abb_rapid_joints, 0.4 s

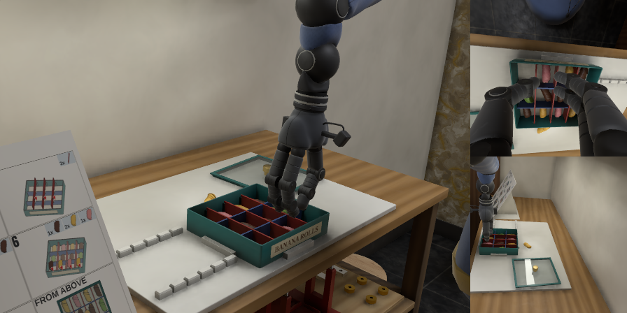R joints 99 35 -112 130 -67 -6 91, 552 -87 92, 0 10 -99, -3 99 10, 26, tips 0 -29 179, 15 19 179, -15 21 179. Torso joints 668. Base. Camera -30 718 533, 63 -69 -34, -72 -69 5
MoveAbsJ [98.7,34.8,-111.9,129.6,-66.6,-5.7,90.6], vmax, fine, tool0;
g_MoveTo 26.3;
Set_thumb [0.0,-28.6,178.7];
Set_index [15.2,19.4,178.8];
Set_middle [-15.2,21.1,179.2];
Set_torso [668.4];
Set_base [0.0,0.0,0.0];

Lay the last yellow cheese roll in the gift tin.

MoveAbsJ [98.7,34.8,-111.9,129.2,-66.6,-5.2,88.7], vmax, fine, tool0;
g_MoveTo 13.2;
Set_thumb [0.0,-19.0,177.3];
Set_index [15.2,17.6,178.3];
Set_middle [-15.2,17.5,178.5];
